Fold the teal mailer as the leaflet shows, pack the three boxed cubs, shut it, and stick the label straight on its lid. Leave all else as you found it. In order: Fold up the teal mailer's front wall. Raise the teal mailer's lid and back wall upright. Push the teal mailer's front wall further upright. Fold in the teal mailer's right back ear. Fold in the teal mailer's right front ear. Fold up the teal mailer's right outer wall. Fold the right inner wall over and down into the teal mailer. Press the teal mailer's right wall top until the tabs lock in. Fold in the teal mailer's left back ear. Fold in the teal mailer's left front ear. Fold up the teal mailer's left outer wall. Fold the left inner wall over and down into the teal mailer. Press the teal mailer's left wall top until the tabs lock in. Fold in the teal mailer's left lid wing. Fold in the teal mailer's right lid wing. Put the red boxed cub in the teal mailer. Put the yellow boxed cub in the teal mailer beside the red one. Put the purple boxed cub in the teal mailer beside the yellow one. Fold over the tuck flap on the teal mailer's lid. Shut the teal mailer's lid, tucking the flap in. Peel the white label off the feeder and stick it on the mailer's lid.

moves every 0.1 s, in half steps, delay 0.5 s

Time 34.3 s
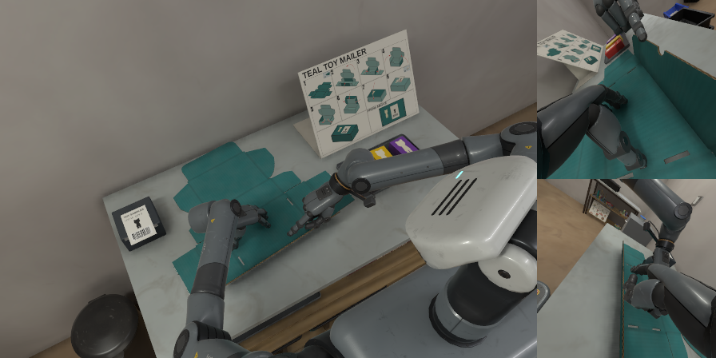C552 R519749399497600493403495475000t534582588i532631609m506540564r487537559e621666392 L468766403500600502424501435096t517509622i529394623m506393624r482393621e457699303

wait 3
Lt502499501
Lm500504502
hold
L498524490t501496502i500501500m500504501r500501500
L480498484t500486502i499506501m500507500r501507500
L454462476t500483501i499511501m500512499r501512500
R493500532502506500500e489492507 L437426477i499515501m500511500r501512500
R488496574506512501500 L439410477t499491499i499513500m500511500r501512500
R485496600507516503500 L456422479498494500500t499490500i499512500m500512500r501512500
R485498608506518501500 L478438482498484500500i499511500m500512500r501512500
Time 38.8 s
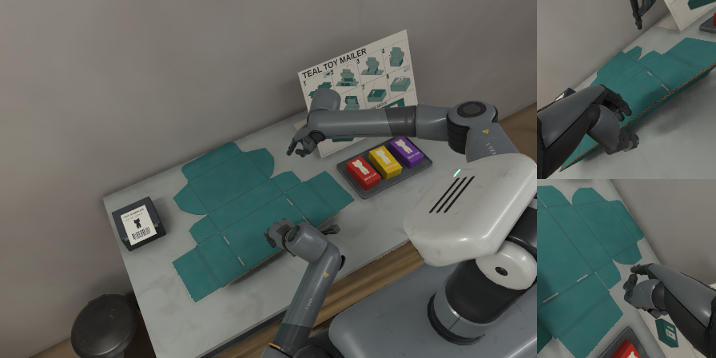C552 R519737451531593481429536560000t534582588i532631609m506540564r487537559e594658400 L496755386500600500557500418037t517480623i526427625m506427625r485426621e482718281

Lt500496500i500505500m500505500r500505500
Lt500496500i500505500m500505500r500505500
Lt500496500i499505500m500505500r500505500
Lt500496500i500505500m500505500r500505500
Lt500496500i499505500m500505500r500505500
Lt500496500i499506500m500505500r500505500
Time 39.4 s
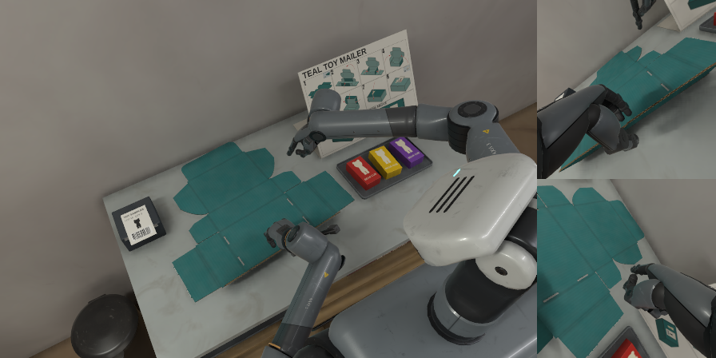C552 R519737451531593481429536560000t534582588i532631609m506540564r487537559e595658400 L496755387500600500557500418034t517479624i526428625m506428625r485428621e482718281

Lt500496500i499506500m500505500r500505500
Lt500496500i499506500m500505500r500505500
Lt500495500i499506500m500506500r500505500
Lt500495500i499506500m500506500r500506500
Lt500495500i499507500m500506500r500506500
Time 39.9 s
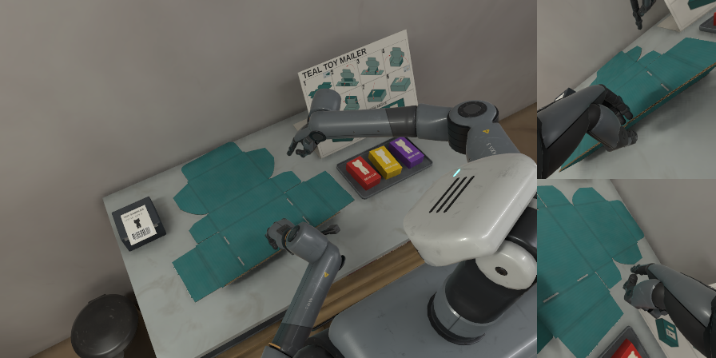C552 R519737451531593481429536560000t534582588i532631609m506540564r487537559e595658400 L496755387500600500557500418020t517473624i525436625m506436625r486436621e482718281

Lt500495500m500505500r501506500
Lt500493498i500505498m500502499r501507500
Lt502482493i499510495m500504497
Lt503473488i499515492m500507495r500505498
Lt504472488i499515493r500506497
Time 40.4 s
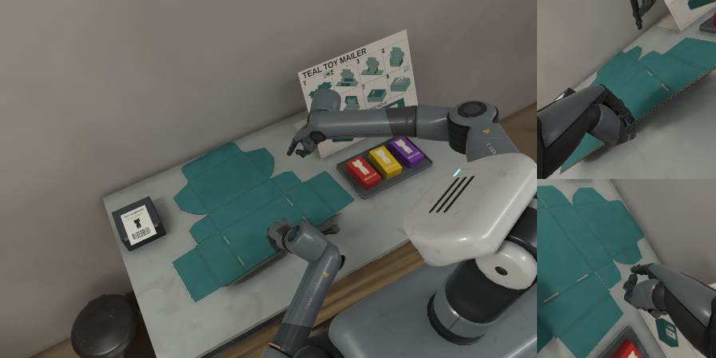C552 R519737451531593481429536560000t534582588i532631609m506540564r487537559e595658400 L496755387500600500557500418005t517466624i524445626m506445625r487445621e482718281

L500502498500500500500t504472488i499515493m500508496
L500502498r500505498
Lm500507497
hold
L500496498
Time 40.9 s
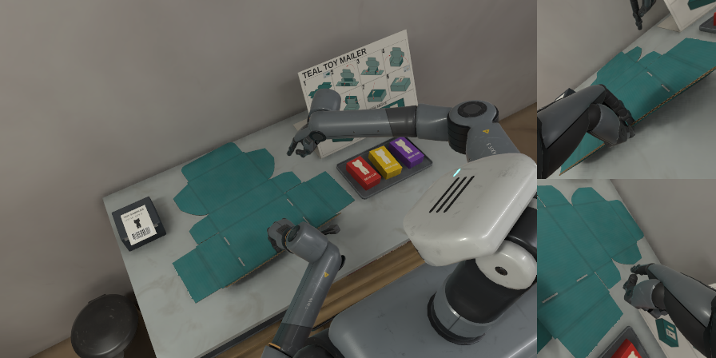C552 R519737451531593481429536560000t534582588i532631609m506540564r487537559e595658400 L496755387500600500557500418000t517464623i524448624m506447624r487449621e482718281

L501478494
L503464485500502498500
L502470465500506498500
L502484444500510500500
L503492432500512500500e479498435
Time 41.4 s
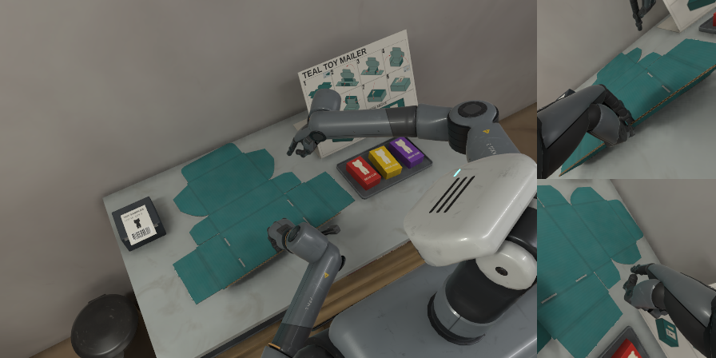C552 R519737451531593481429536560000t534582588i532631609m506540564r487537559e595658400 L496754387499600500557501418000t517464623i524448624m506447624r487450621e482718281

L504498434500510500500e477494435
L502508446500508500500
L502518465498506500500
L502530483
L501532496
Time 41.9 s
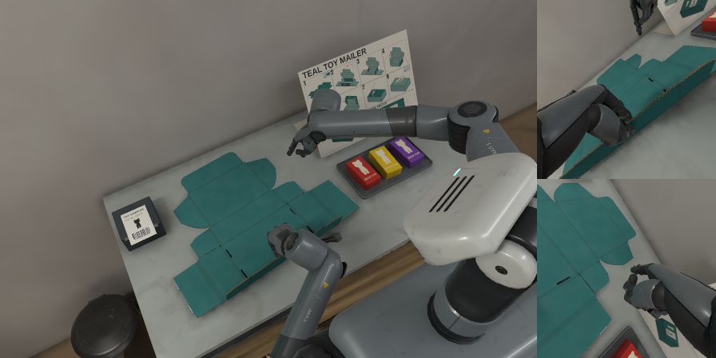C552 R519737451531593481429536560000t534582588i532631609m506540564r487537559e595658400 L497748377500600500552500414000t517462623i524448625m506448624r487450621e481718274

L500518500500500498500
L500506500
hold
hold
Lt502483494i499511496m500503499
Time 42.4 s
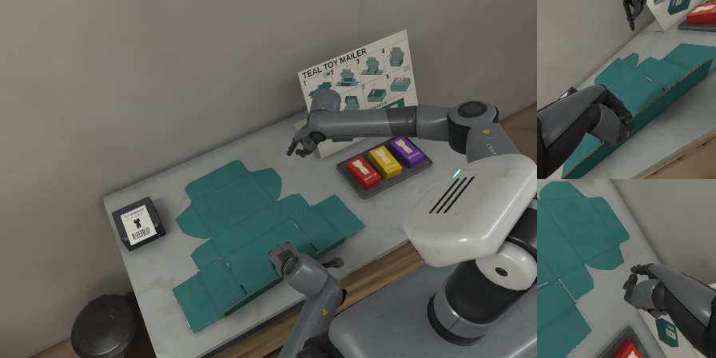C552 R519737451531593481429536560000t534582588i532631609m506540564r487537559e595658400 L497753367499600500547500412000t517462623i524448625m506448624r487451621e477717261

Lt501496499i500503499m500501500r500501500
Lt500501500i500499500m500499500r500499500
Lt500501500i500498500m500498500r500498500
Lt500501500i500497500m500497500r500497500
Lt500501500i500497500m500497500r500497500
Lt500506500i501491500m500491500r499490500
Lt500514499i501486500m500486500r499486500
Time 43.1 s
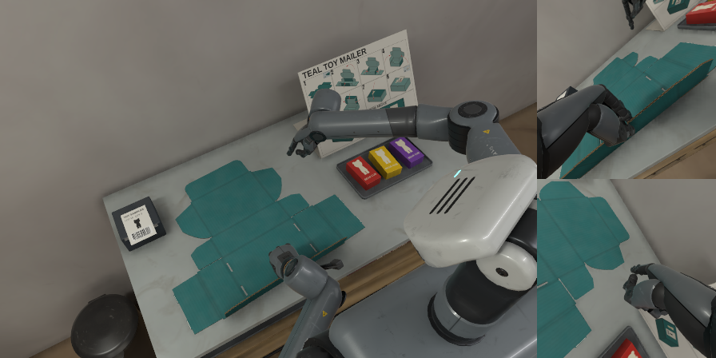C552 R519737451531593481429536560000t534582588i532631609m506540564r487537559e595658400 L497754367500600500547500411000t517464623i524448625m506448624r487451621e477716261

Lt500519499i501486500r498482500
Lt500519500i502482500m500487500r498483500
Lt500517501i502482500m500482501r498481500
Lt500516501i502480500m500483501r498479500
Lt500517500i502482500m500479501r498481500
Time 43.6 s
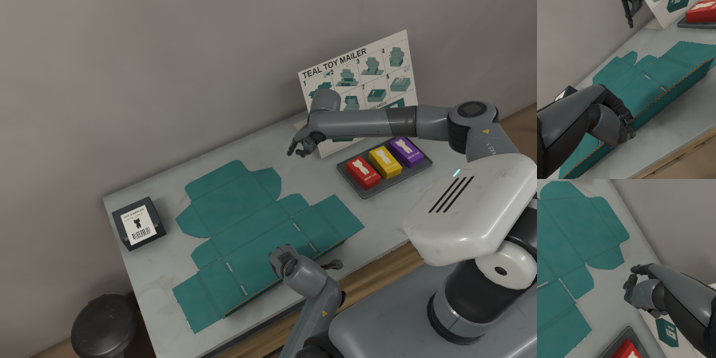C552 R519737451531593481429536560000t534582588i532631609m506540564r487537559e595658400 L497754367500600500547500412007t517467623i524443625m506444624r487446621e477717261

Lt500515500i502482500m500480500r498481500
Lt500514498i501487499m500480499r499486500
Lt500509498m500487499
Li500496499r499493500
hold
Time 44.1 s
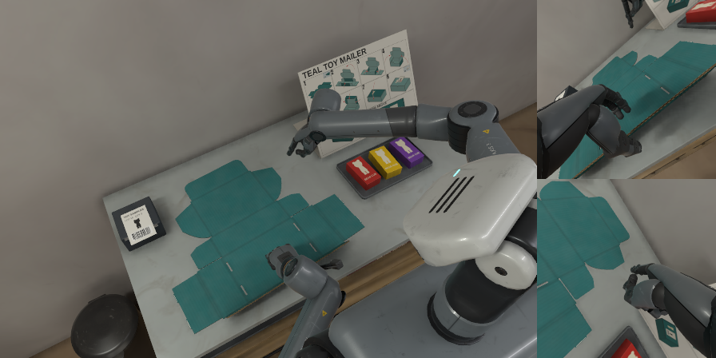C552 R519737451531593481429536560000t534582588i532631609m506540564r487537559e595658400 L497754367500600500547500412065t517496624i527413625m506417625r484414621e477716261

Lm500499500
hold
hold
hold
hold
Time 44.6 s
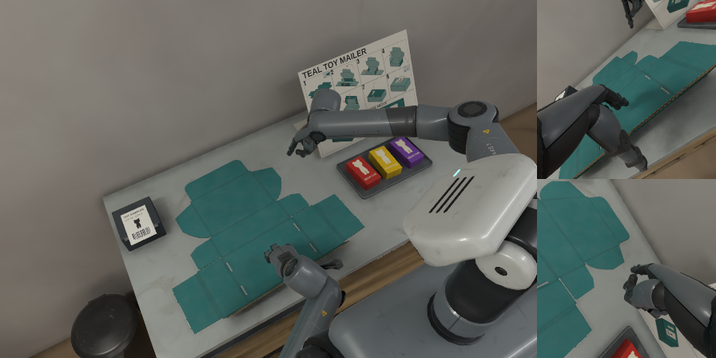C552 R519737451531593481429536560000t534582588i532631609m506540564r487537559e595658400 L497754367500600500547500412096t517512622i529398625m506394625r482394621e477716261

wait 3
L500492500
L500466500
L498442500
L497436503500502500500
L489444517500504502500
L464466551498512502500
L443490583498518502500e458488569
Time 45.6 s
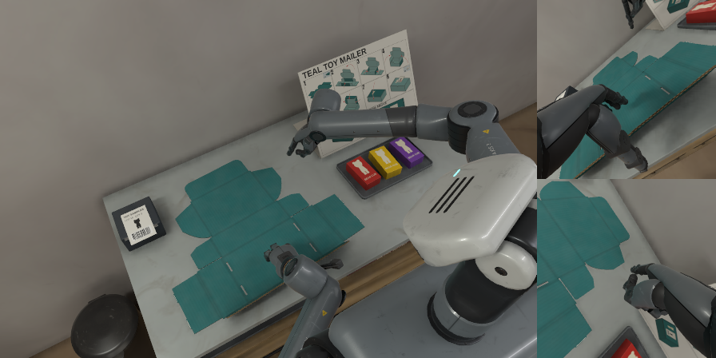C552 R519737451531593481429536560000t534582588i532631609m506540564r487537559e595658400 L497751367500600500547500412096t517513622i529396624m506393625r482393621e478717262

L432500597499520504500
L429502602499522504500
L429502604501524504500
L431502602501524504500
L429504602501522504500
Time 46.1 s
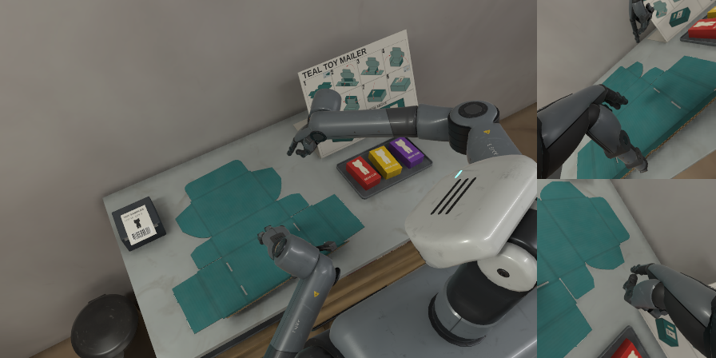C552 R519737451531593481429536560000t534582588i532631609m506540564r487537559e595658400 L490740377499600499539500408096t517513622i529396624m506393625r482393621e473716273

R498506500 L429504602501522504500
R491528504500498500500 L430508600501522504500
R485546507500494500500 L440518587503518503500
R483552508500494500500 L459544556502512502500
R483552506500494500500 L479568527
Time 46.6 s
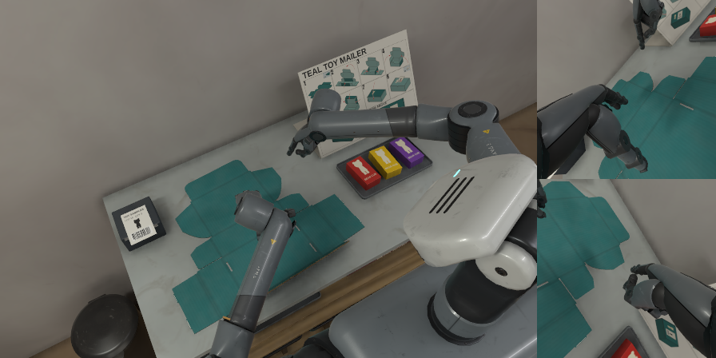C552 R519737451531593481429536560000t534582588i532631609m506540564r487537559e595658400 L471740405495600498519499402096t517513622i529396624m506393625r482393621e463707295

R485552505500494500500 L494584508
R487544505500494500500 L498578500502500502500
R491526504 L502548498
hold
hold
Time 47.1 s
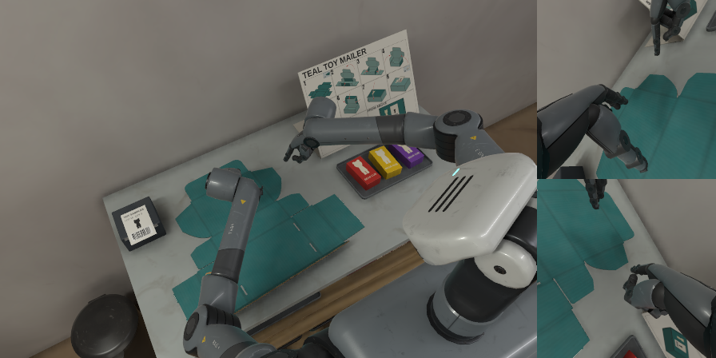C552 R515749453532593482426536557000t534582588i532631609m506540564r487537559e587665398 L458749424494600499505499400096t517513622i529396624m506393625r482393621e462698311

R502498498
hold
hold
hold
hold
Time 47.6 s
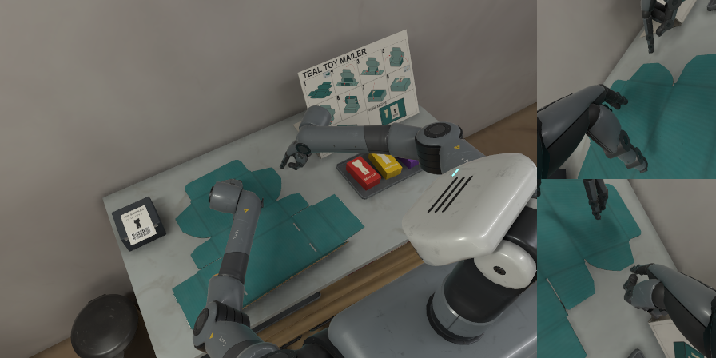C552 R513755454532593483425536555000t534582588i532631609m506540564r487537559e581669396 L457760425493600500505500400096t517513622i529396624m506393625r482393621e465699312

hold
hold
hold
hold
hold
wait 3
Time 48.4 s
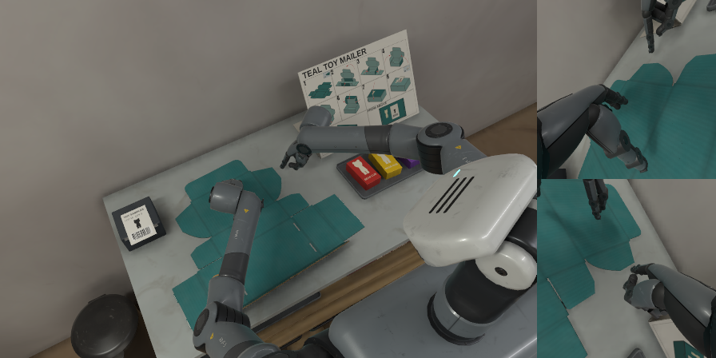C552 R513755454532593483425536555000t534582588i532631609m506540564r487537559e581668396 L457760424493600500505500400096t517513622i529396624m506393625r482393621e465699312

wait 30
R506500501 L504500501500502500500 B500500501
R512500499500502500500 L511500504 B502500505
R518500498e520490506 L515500503500502500500 B504500511
R518500498500502500500 L514500499500502500500 B505500517
R516500496500502500500 L514500499500502500500 B505500519
R521500495500504500500 L516500500500504500500 B504500518
R528498498500504500500 L524500507500504500500 B504500514
R531498503500504500500 L527498512500504500500 B503500509
R530500508500506500500 L528498516500504500500
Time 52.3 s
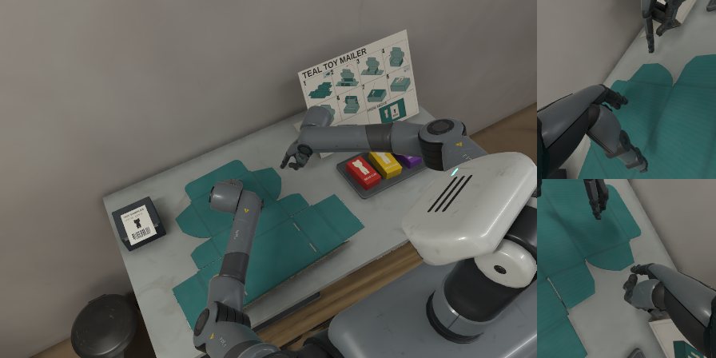C552 R512755453532593483424536554000t534582588i532631609m506540564r487537559e581667399 L456760424493600500506500400096t517513622i529396624m506393625r482393621e465700311

R528502508 L524500515500504500500
R522500505500504500500 L517498513500504500500
R513498503 L510498506
R506498501 L504500501500502500500
hold
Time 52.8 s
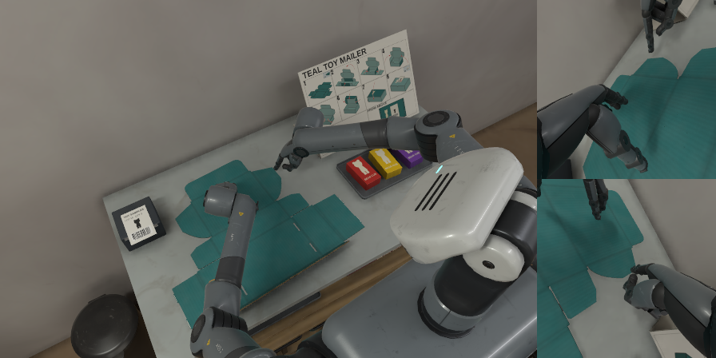C552 R510755453532593484424536554000t534582588i532631609m506540564r487537559e582666403 L454760423493600499507500400096t517513622i529396624m506393625r482393621e465699310

R498500498
hold
L498500498
hold
L502500500
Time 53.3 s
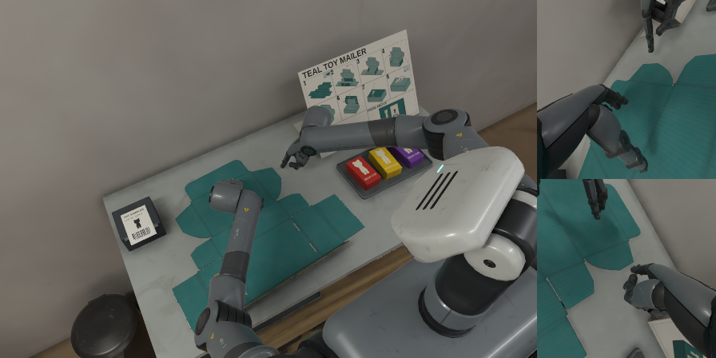C552 R514755454532593483425536556000t534582588i532631609m506540564r487537559e585666403 L458760425493600499504500400096t517513622i529396624m506393625r482393621e466699312

hold
hold
hold
hold
hold
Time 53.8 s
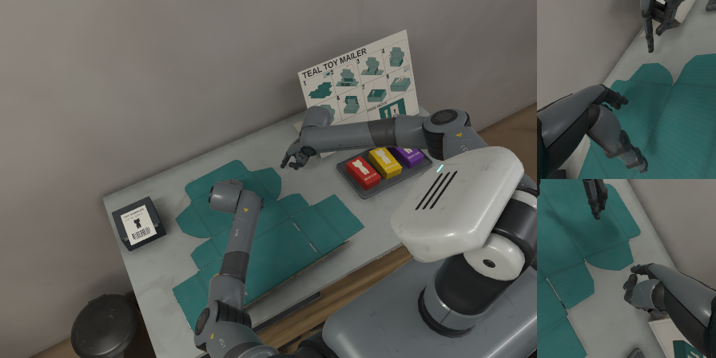C552 R514755454532593483425536556000t534582588i532631609m506540564r487537559e585666403 L457760424493600499504500400096t517513622i529396624m506393625r482393621e466699312

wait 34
L495520497
R500504500 L493538495
R498524502 L495542497
R498544502 L498532498
R498546500 L500522498
R498538502
R499524504 Li500498499m500498501
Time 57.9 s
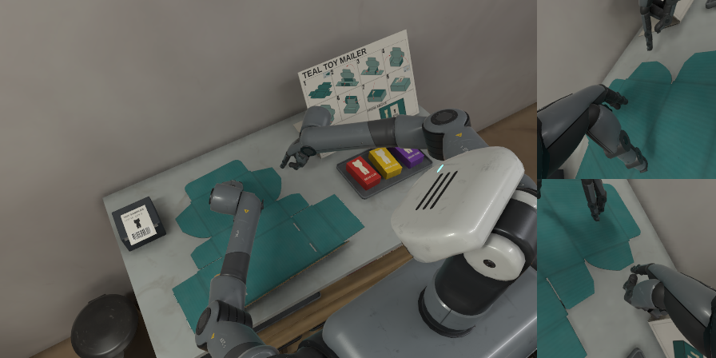C552 R514755454532593483425536556000t534582588i532631609m506540564r487537559e585666403 L457764424493600499504500400096t517513622i529396624m506393625r482393621e467699313

Lt501500500
Li500497499m500498501
hold
R500510502 L500520498i500496499m500497501
Li500499500
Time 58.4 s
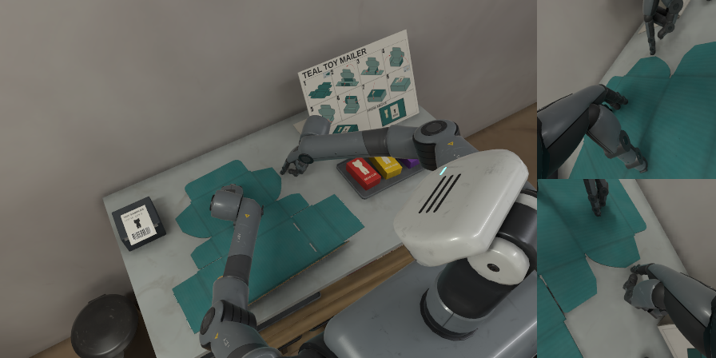C552 R513763454531594484425535556000t534582588i532631609m506540564r487537559e581671401 L457766424492600502504502400096t516513622i529396624m506394624r482393621e468699313

hold
Lm500497500
hold
R500508502e498502502 L500518498t502500499m500496500e498508502
Re503508505 Le494518499
Re506512507 Le493526497
Re508516506 Lt502498501e493530497
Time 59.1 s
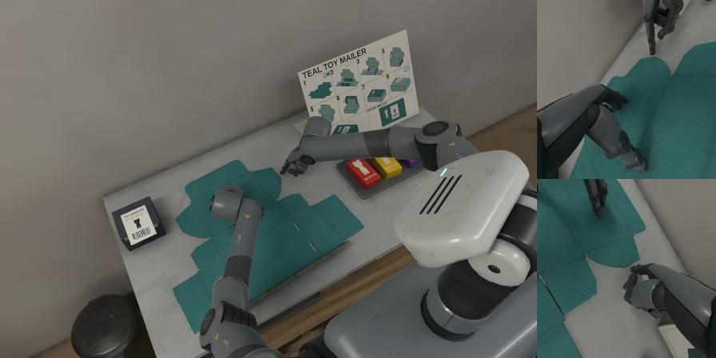C552 R513763454530594484424534556000t534582588i532631609m506540564r487537559e581671401 L457766424492600502504503400096t516513622i529394623m506394625r482393621e468700313

Re508518506 Lt502496502e491532498
Re508518506 Lt502495502e490534500
Re508518506 Lt503494502m500497500e492534500
Re505518505 Le494532499
Re503516503 Le494526501
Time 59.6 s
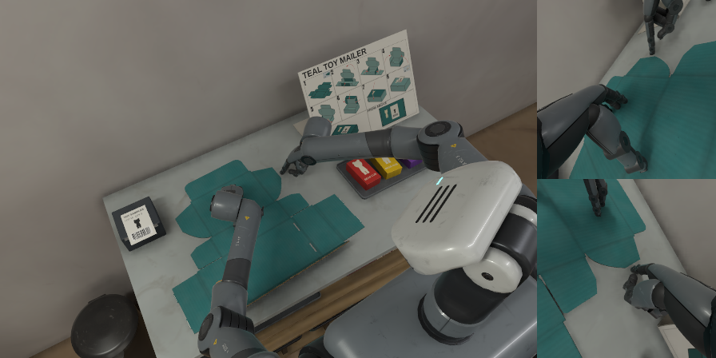C552 R513764454530594484424534556000t534582588i532631609m506540564r487537559e584674402 L457766424492600502504502400096t517513621i529394623m506393625r482393621e466705312

R501510504e501512504 L498520502t502496501e497520503
Re498510502 Lt502497500e498514502
hold
Lt502497501m500498500
Lt502497501
